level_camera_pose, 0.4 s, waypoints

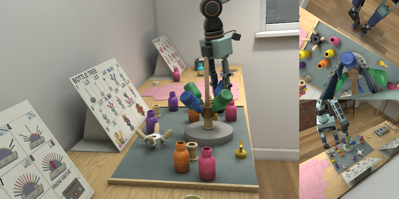R 229 287 1044, 12 99 7, 53 -1 -85, 43. Base. Camera 458, -2 28 96, 100 8 0
R557572511512599507553499415043 B500500500

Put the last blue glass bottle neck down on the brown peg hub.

R557572511512599507553500415033
